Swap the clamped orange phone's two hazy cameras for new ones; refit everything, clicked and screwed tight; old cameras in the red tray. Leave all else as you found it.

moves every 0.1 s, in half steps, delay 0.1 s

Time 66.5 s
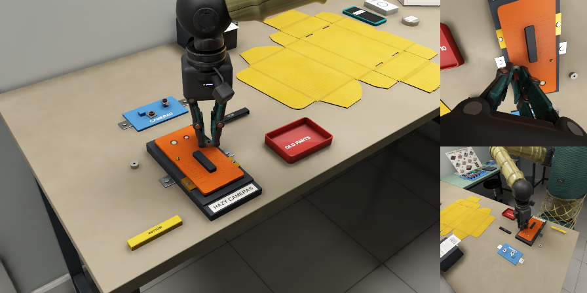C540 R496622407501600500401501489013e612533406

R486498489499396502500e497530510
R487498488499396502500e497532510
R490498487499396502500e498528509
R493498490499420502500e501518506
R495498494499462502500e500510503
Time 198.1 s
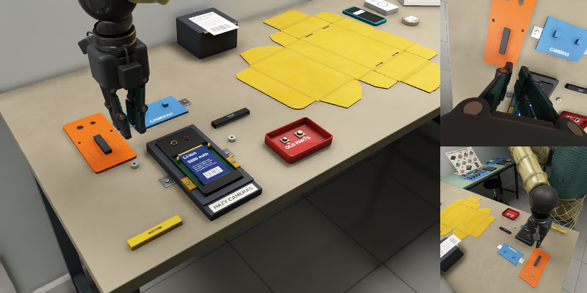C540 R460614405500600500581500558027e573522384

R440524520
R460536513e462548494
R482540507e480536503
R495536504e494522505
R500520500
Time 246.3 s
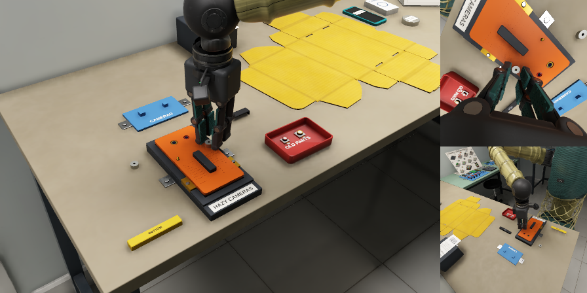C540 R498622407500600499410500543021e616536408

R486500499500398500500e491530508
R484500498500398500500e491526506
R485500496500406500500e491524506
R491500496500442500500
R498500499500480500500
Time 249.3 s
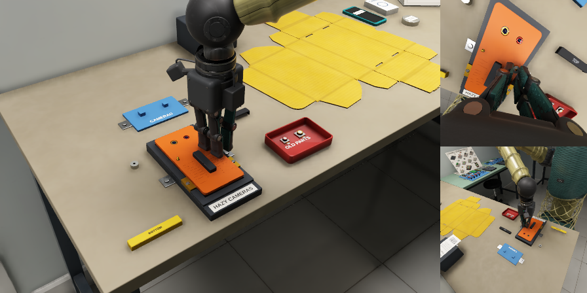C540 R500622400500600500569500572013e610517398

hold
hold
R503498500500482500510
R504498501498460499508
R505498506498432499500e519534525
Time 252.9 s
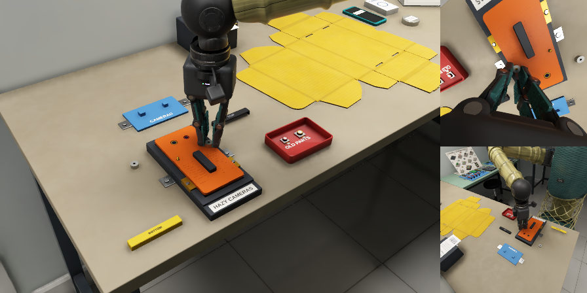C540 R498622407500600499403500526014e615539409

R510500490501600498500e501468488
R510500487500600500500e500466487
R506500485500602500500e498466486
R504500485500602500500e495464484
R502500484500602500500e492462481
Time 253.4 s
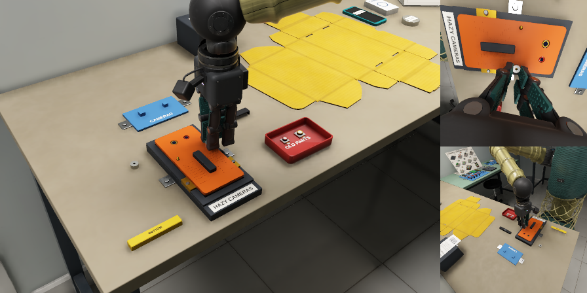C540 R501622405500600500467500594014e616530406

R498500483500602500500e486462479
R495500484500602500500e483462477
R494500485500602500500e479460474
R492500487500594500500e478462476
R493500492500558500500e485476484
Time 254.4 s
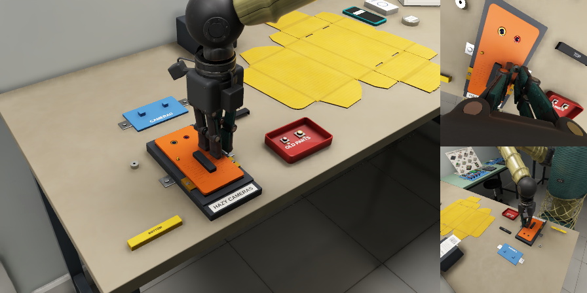C540 R500622400500600500570500571014e610516398

R504500508499434502500e517530521
R506498512500410500500e522542527
R505500514498400499500e521542526
R500500513498398499500e513540522
R496500515500398500500e510540520
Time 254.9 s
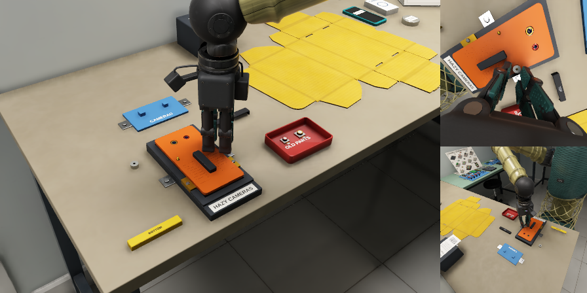C540 R501622403500600499503501600021e614524403

R496500515500400500500e507538518
R493500512500400500500e504536515
R490500510500398500500e500532513
R488500509500398500500e496532512
R487500508500398500500e494532511
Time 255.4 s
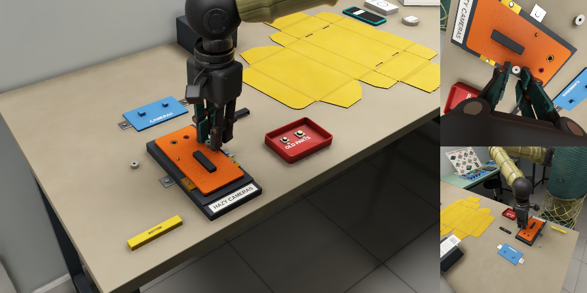C540 R499621406500600500419500559021e616535407

R486500505500398500500e491530508
R484502501500398500500e492528507
R484500498500398500500e491524506
R486500495500406500500e491524506
R492498497500442500500
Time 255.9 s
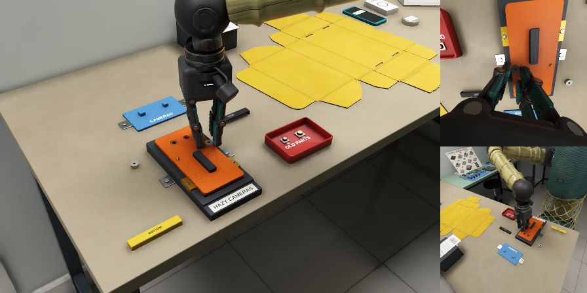C540 R495622407500600500406500467021e614543410

hold
hold
R501500498500500500500
hold
R498500499500500500488
hold
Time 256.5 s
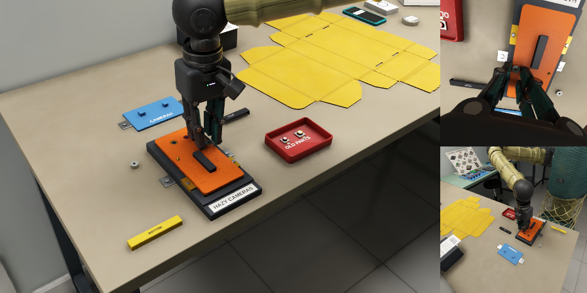C540 R495622407500600500413500451021e613544410

hold
hold
R498500499500504500500
R500500500500518500495
R504500501499538502500
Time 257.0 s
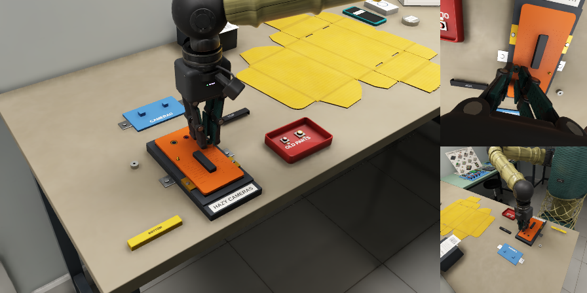C540 R495622407501600500412501452014e613544410

R509500502502566501500e511488498
R512500501500590500500e508482496
R514500498500600500500e508474493
R514500495500602500500e509470492
R512500494501602498500e504470491
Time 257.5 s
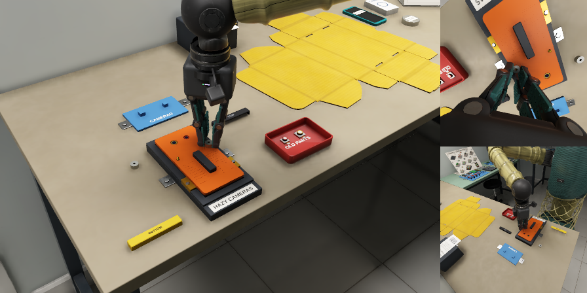C540 R498622407499600500404500526013e615540409

R512500491501600498500e501468488
R508500489500602500500e500466487
R508500486498602499500e498466486
R505500486498602499500e494466485
R502500484500602500500e491464483
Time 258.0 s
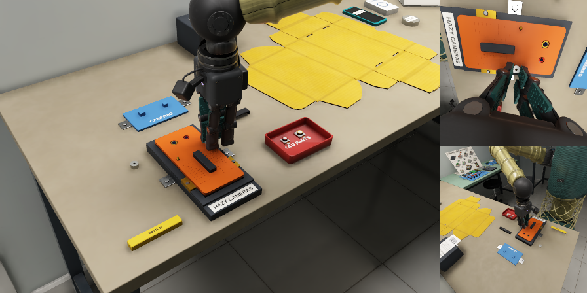C540 R500622405499600500458500591013e616531406

R499500484500600500500e487462480
R496498485498600499500e483462477
R494498485500602500500e481460475
R492498487500594500500e478464476
R494498491500558500500
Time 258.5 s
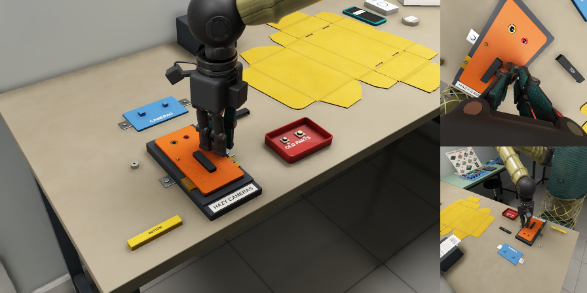C540 R500622401500600500559500581013e612520400

hold
R500498497499502502500
hold
R501498498500496500510
R503498500500482500508
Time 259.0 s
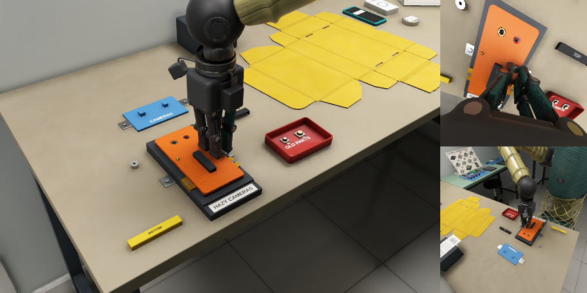C540 R499622400499600500572500570013e610517398

R503498502500462500500
R504500508498432499500e516532522
R505500514498408499500e521546529
R504502515500400500500e521544526
R502500514500398500500e516540522
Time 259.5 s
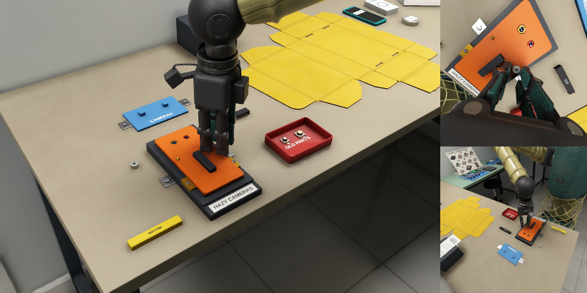C540 R501622402500600500522500598021e614523402

R498498513500398500500e513538520
R495502514500400500500e507538518
R493502512500400500500e502534514
R490500510500400500500e499532512
R490498507500404500500e497530510
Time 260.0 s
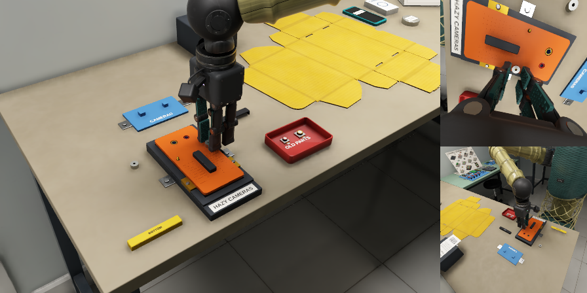C540 R500622406500600500432500573021e616533407

R494500505500438500500e500520507
R499500502500478500500
hold
hold
R498500499500500500487
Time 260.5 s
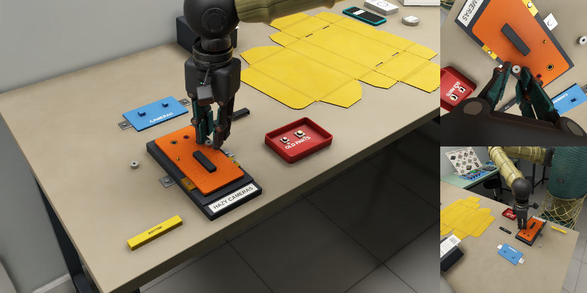C540 R499622407500600500410500544021e616538408

hold
hold
hold
R500500500500502500500
R501500498500516500500
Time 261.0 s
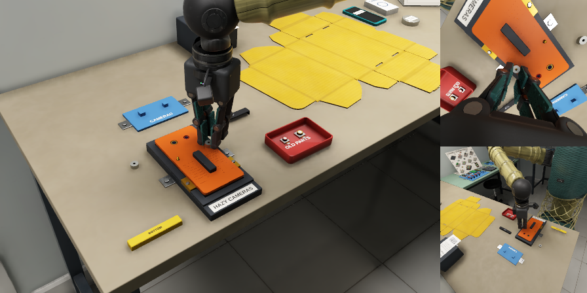C540 R499622407500600500410500544014e616538408

R502500497500536500500
R506500492500562500500e502482494
R508500489500586500500e503478492
R507500488500598500500e500468487
R505500486500602500500e495464484
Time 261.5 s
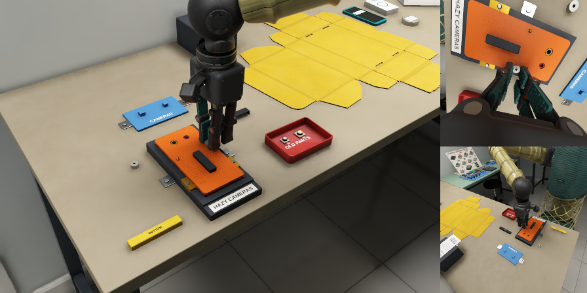C540 R500622405499600500446500584014e617533407

R504500485500602500500e493464482
R504500485498600499504e489464482
R499498484498602499500e483462479
R495498484500604500500e480460477
R494498485500600500500e478460473
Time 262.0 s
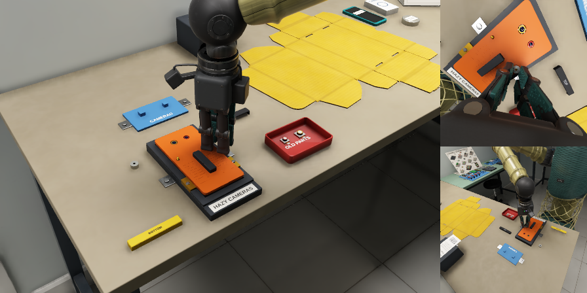C540 R501622402500600500529500596014e614523402

R494498491500568500500e485474481
R496498495499528502500e495490494
R498498499499506502500
hold
R500498500500500500510
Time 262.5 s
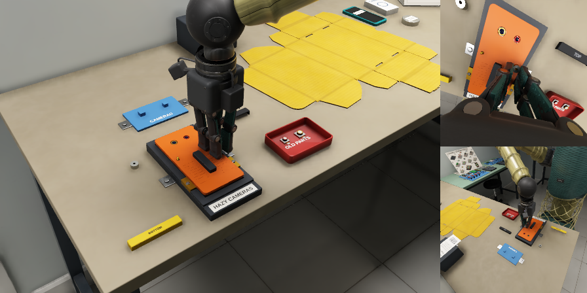C540 R500622400500600500572500570014e611517398

R500498500500486500507
R503498502500468500500
R505500506500440500500e515528519
R506500512500414500500e521542526
R505502514500402500500e519542525
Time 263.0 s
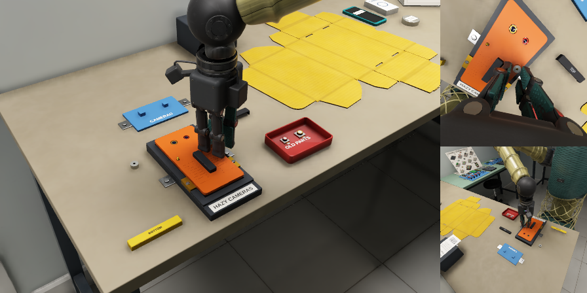C540 R500621401500600500544500590021e612520400

R502500514500400500500e516540522
R498500513500398500500e510540520
R495502514498398499500e505536516
R493500512500398500500e504536515
R492500511500398500500e502536514
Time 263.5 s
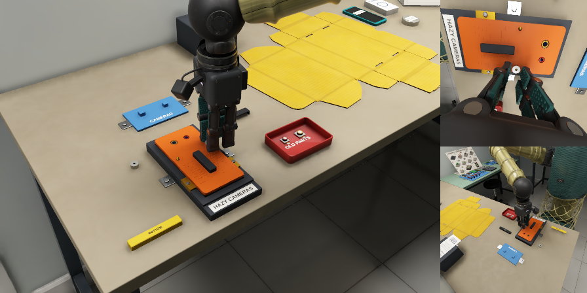C540 R500622405500600499451501587021e616531406

R490500510500398500500e496534512
R487500508500398500500e493530510
R485500504500398500500e491528508
R484500501500398500500e490528507
R486500499500400500500e491524506
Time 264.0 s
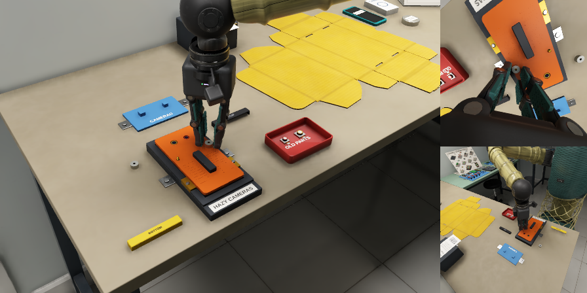C540 R497622407500600500400500508021e615540409

R485500496500402500500e491524506
R491498496500432500500e495516504
R497500498
R500500500500496500500
hold
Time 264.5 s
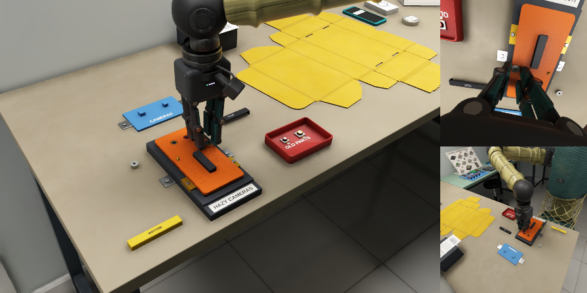C540 R495622407500600500413500451021e613545410

R500500500500500500488
hold
hold
hold
R498498499500502500500
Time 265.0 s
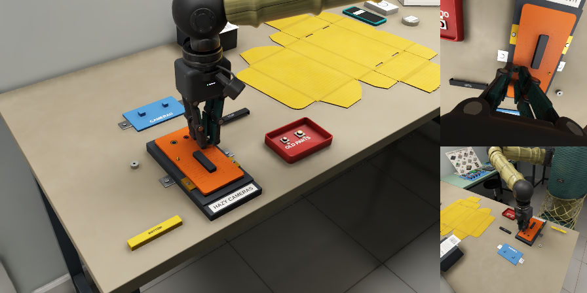C540 R495622407500600500413500451014e613545410

R501498498500514500495
R503498500502532501500
R507498500502560501500e508490499
R512500501500588500500
R513500500500600500500e509476494
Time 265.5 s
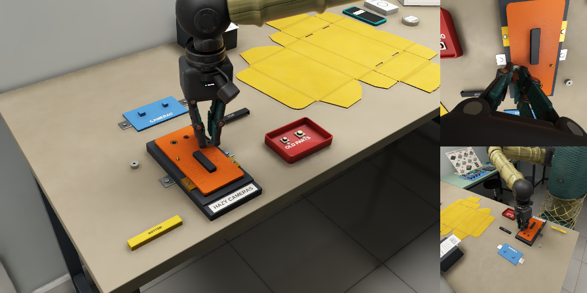C540 R496622407500600500401500483014e614543410

R514500498500602500500e508474493
R512498494500604500500e507470490
R512498491500604500500e503468490
R508498489500602500500e501466488
R510498487498602499500e498466486
